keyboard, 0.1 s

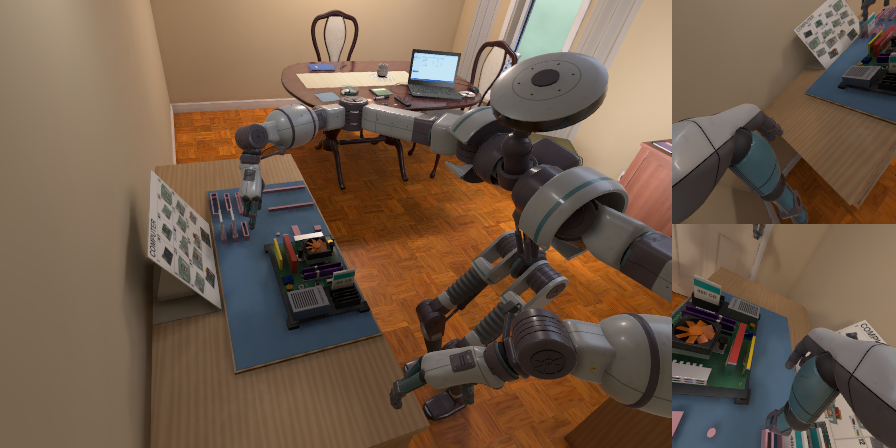R -204 784 994, 1 100 0, -3 0 -100, 55, tips 21 6 153, 21 109 155, 9 54 93. L 254 713 365, 1 100 -1, 100 -1 -1, 119, tips 22 14 152, 30 -130 154, 6 -130 154. Base. Camera 949, 5 63 78, 100 -9 0

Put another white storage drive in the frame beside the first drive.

R> a20 f3 w13 q5
